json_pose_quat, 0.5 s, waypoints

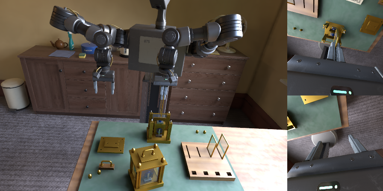R 399 -239 238, 0 0 -100, 20 -98 0, 80. L 453 90 293, 1 1 -100, 21 -98 -1, 3. Base. Camera 1280 122 765, -86 -13 -50, -19 98 7
{"right": {"position": [0.399, -0.239, 0.238], "rotation": [0.001, -0.995, -0.099, 0.000], "gripper": 0.080}, "left": {"position": [0.453, 0.090, 0.293], "rotation": [0.004, -0.995, -0.104, -0.003], "gripper": 0.003}, "base": [0.000, 0.000, 0.000]}

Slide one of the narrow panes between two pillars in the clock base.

{"right": {"rotation": [0.002, -0.995, -0.104, 0.000]}, "left": {"position": [0.440, 0.044, 0.259], "rotation": [-0.002, -0.995, -0.104, -0.001], "gripper": 0.000}}
